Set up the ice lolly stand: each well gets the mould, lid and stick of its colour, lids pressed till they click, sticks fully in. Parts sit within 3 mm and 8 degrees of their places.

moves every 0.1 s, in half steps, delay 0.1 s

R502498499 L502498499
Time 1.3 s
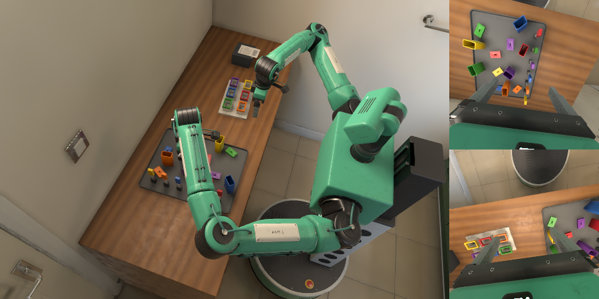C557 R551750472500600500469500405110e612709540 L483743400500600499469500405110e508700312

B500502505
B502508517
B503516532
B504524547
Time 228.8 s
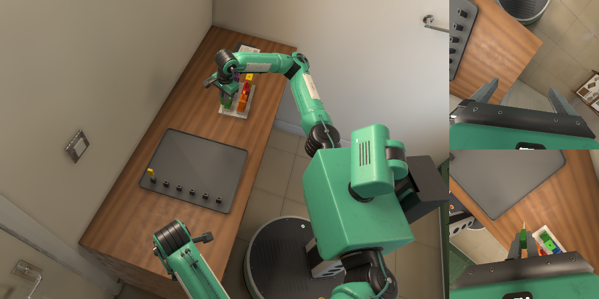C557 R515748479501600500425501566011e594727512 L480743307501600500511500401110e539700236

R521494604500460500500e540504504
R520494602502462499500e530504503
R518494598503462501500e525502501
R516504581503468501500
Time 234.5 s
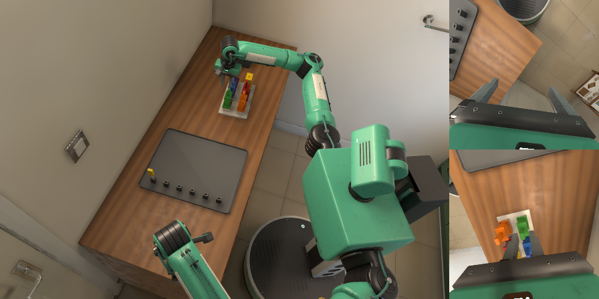C557 R516758508500600501406500534024e608727512 L480743306501600500511500401110e539700236

R438502408500538500500
R437506406500538500500
R436506405500538500500
R437504406500538500500
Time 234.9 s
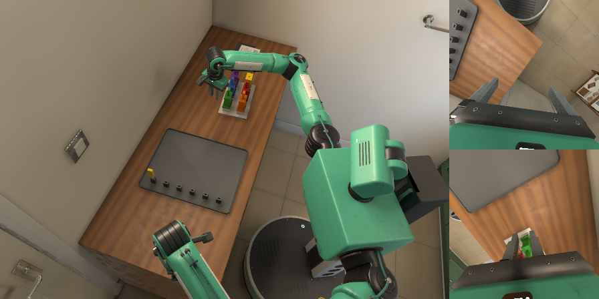C557 R502759490501600500419500559024e591728511 L480743307501600500511500401110e539700236

R437504406500540500500e410502476 Le497500504
R437504406501540502500
R437504406501538502503
R437506406499538503500
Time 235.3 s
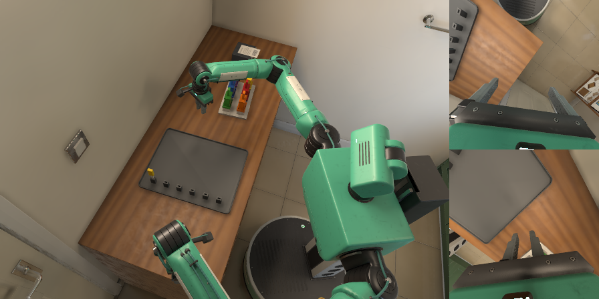C557 R488760470501600501439500579025e572728507 L480743307501600500511500401110e539700236

R435504407499538503500
R435504407501538502500
R437504406500538500500
R436506405500538500500e413498439
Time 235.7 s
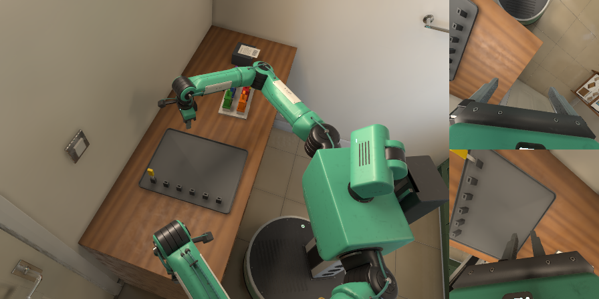C557 R473762451501600500464500593027e553730498 L480743307501600500511500401110e539700236

R438504408501538502500
R438504408501538502500
R437504406501538502500
R435506407501538502500
